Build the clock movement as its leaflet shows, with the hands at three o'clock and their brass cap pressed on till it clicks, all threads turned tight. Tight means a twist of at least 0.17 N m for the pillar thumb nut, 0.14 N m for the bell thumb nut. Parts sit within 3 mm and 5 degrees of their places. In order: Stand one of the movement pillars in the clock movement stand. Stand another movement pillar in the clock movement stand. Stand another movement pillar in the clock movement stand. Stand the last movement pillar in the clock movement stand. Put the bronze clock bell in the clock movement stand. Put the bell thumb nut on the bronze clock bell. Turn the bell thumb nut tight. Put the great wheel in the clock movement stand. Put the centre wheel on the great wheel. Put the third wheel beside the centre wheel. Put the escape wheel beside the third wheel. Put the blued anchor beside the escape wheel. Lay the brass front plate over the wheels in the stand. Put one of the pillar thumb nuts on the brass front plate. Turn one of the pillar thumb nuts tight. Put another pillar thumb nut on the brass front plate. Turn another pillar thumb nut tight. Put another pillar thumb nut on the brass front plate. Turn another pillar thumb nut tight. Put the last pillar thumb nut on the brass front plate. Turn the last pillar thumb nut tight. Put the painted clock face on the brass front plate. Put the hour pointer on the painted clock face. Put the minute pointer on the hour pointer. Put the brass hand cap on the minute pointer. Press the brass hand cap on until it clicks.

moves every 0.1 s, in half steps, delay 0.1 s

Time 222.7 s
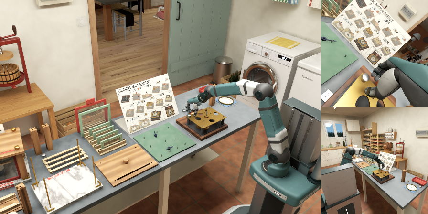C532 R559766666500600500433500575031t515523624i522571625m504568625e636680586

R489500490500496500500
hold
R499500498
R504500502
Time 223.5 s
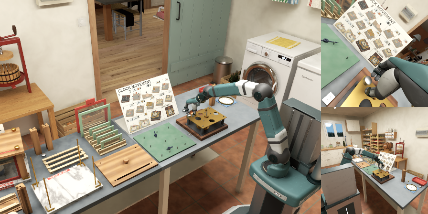C532 R558765666500600500433500574032t515523624i522571625m504570625e635680586

R462500503500496500500
R461500480500492500500
R459498467501490502500
R458500461501490502500t509503500
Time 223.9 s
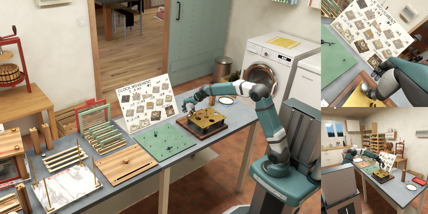C532 R553766668500600500432500573035t507520624i522571625m504570625e632683588

R478502455t515508501
R503510450498496501500t518510500
R528504455t508505500
R540496462500500500500t501500500
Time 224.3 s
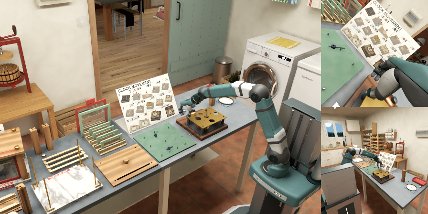C532 R549766659500600500428500569031t515524624i522571625m504570625e632681585

R541498493500504500500t497498500
R543500522499510498500
R551502543499514498500t498499500
R560502557499514498500
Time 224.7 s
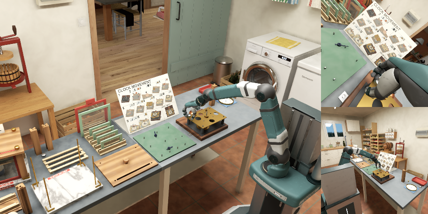C532 R555765655500600501429499570034t516524624i522571625m507574626e637678580

R542504570500514500500m493493499
R519508578m491485498
R485510557i498494500m498493499
R464502533499500498500i499498500m501500500
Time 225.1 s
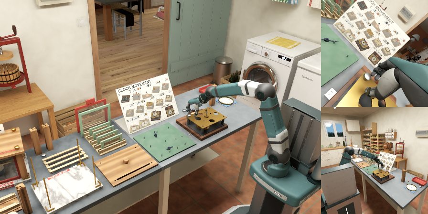C532 R561765665499600501434499575033t515523624i522572625m504570625e637679585

R462500503500494500500m501502500
R460498478500490500500
R458498465500490500500
R459500460500490500500t509502501
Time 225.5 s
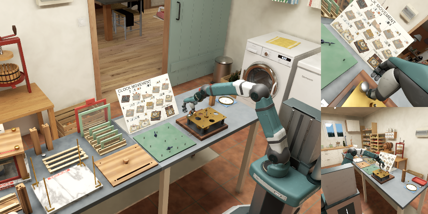C532 R553766668500600500431500573034t507521624i521570625m504570625e632683588

R479506454t515505501
R504512452499496503500t516507501
R528502455t505503500
R539496465500500500500t499500500
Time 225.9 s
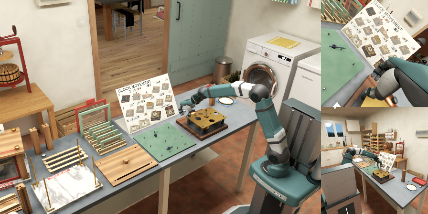C532 R549766659500600500428500569031t516523624i521570625m504570625e632681584

R542500495500506500500
R544500524500510500500
R551500543499512498500
R557502556499514498500
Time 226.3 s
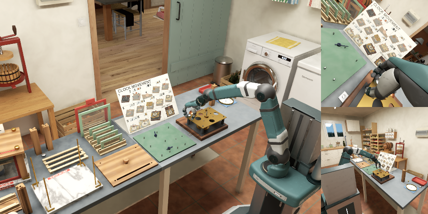C532 R555765655499600501429499570033t516524624i521570625m508574626e637678580

R542504570m493493499
R518508569497510499500m492484498
R485510529497502499500m498493499
R464502488499494498500m500499500
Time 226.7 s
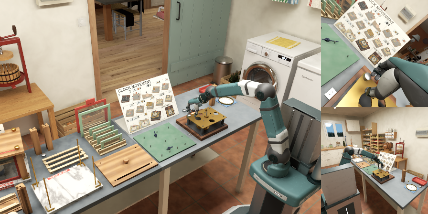C532 R560765665500600501433499575032t515523624i521572625m504570625e637679585

R475498476m501502500
R490500488500496500500
hold
hold
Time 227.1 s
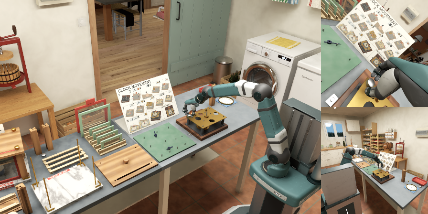C532 R555766663500600500431500572031t515523624i521570625m504569625e634680585

R500478500
R499458506t500497500i500502500m500503500
R499460524500504500500
R498478549500506500500i500502500
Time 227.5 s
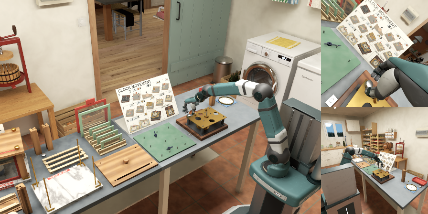C532 R555761663500600500431500572032t515523624i521571625m504570625e635680584

R494494575500508500500
R493504595500510500500
R494522604500512500500
R494540604501510502500
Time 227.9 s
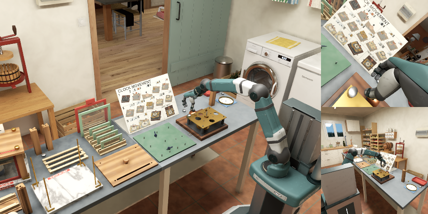C532 R554759676500600500435500576037t515521624i521572625m504573625e631685592

R495554599503508501500
R496562593503508501500
R495568591501508502500
R495566584501508502500
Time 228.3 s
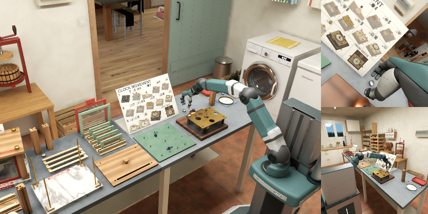C532 R552769696501600500440501580037t515521624i521572625m504573625e624698606

R496558567
R499544546503504501500
R501524523
R501508509
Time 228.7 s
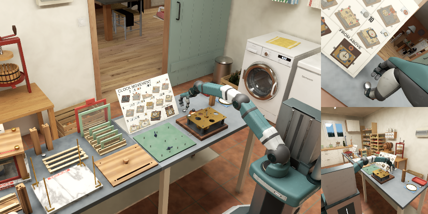C532 R551780710500600500443501582037t515521624i521572625m504573625e620714617

hold
hold
R503514501500500500500
R503528501
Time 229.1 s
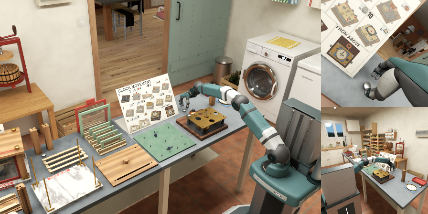C532 R552781711500600500444500583037t515521624i521572625m504573625e620715617

R503536501
R500532500
R500520500
hold
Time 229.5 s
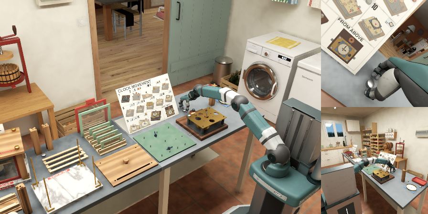C532 R552788712500600500444500583037t515521624i521572625m504573625e620717618

hold
Rt500505500i500496500m500496500
hold
Rt500505500i500496500m500496500
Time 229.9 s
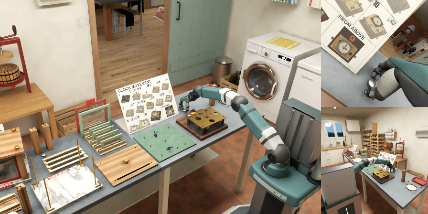C532 R552788712500600500444500583033t515523624i521571625m504571625e620717618

Rt500504500i500496500m500496500
Rt500504500i500496500m500496500
Rt500504500i500496500m500496500
Rt500504500i500496500m500496500
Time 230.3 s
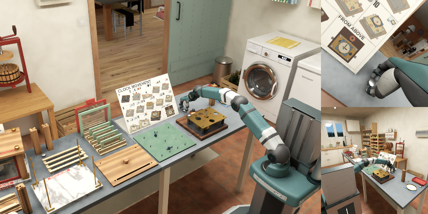C532 R552788712500600500444500583023t516528624i521566625m504566625e620717618

Rt500499500i500496500m500496500
Ri500501500m500495500
Rt500503500i500499500m501500500
Rt500509498i500497499m500501500
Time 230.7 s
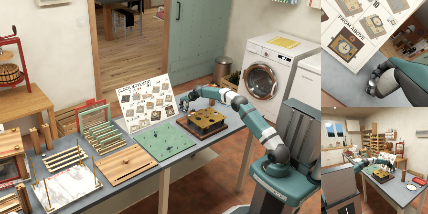C532 R552788712500600500444500583021t515527625i521564625m504562625e620717618

hold
Rt500505498m500499499
Rt501505499m500498499
Ri500496499
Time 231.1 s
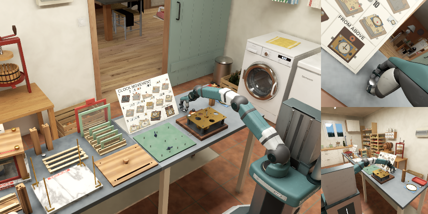C532 R552788712500600500444500583019t515530624i521564625m504564625e620717618

hold
hold
R505470497
R513440491i499496499
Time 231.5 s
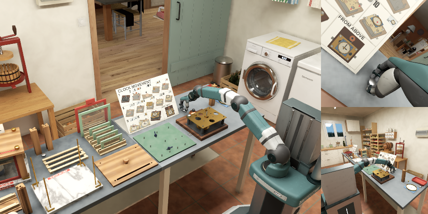C532 R552788712500600500444500583019t515530624i522564625m504564625e620717618

R537420481500504500500t501507498i499495498m500498499
R563422469500506500500
R579422461500508500500m500497499
R586424456500508500500t501508498i500494499
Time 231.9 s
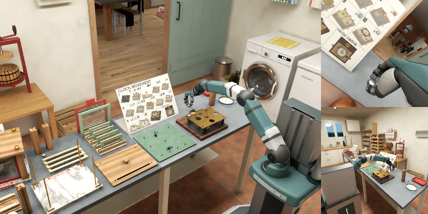C532 R561773707500600501446499584019t516530624i521564625m504563625e625705613

R588430455499508498500
R589438457499508498500
R595464455499510498500
R594492454497510499500
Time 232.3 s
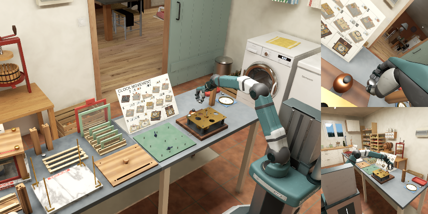C532 R578759698499600501451499587018t516530624i521563625m504563625e637688601

R574514464497508499500
R550522477499506498500
R527518490
hold
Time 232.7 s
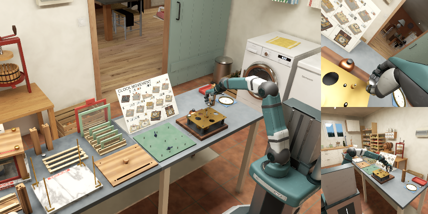C532 R592762691500600501456499590018t516530624i521563625m504563625e644680592

hold
R501502502
hold
hold
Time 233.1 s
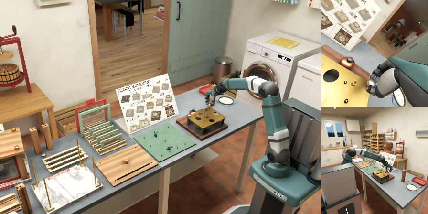C532 R592763691500600501456500590018t516530624i521563625m504563625e645680592

hold
R501500502
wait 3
R502504499496502500500
R504508500493504500500
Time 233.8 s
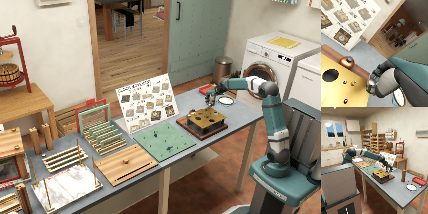C532 R592763691500600500456500590018t516530624i521563625m504563625e645680592

R503510501494504499500
R501508502
R500508500
R500510500
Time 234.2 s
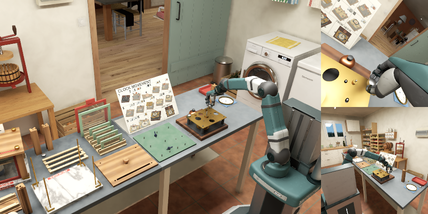C532 R593765691500600497458503591018t516530624i521563625m504563625e644681593

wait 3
Rt500504499i500497499m500499500
Rt500499500i500499500m500499500
Rt500498500i500502500m500502500
Rt500496500i500504500m500504500
Rt500494500i500507500m500507500
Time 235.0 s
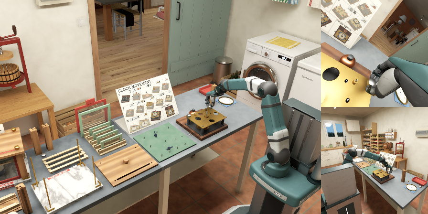C532 R593766691500600497458503591020t516528624i521564626m504563625e644681594

Rt500496500
Ri500503500
hold
hold
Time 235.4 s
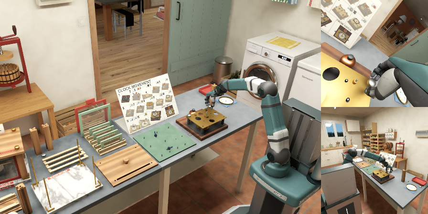C532 R593766691500600497458503591032t515524624i521571626m504570625e644681594

hold
R525500513503504501500
R542502525506506501500
R526502533506504501500
R489502531503498501500
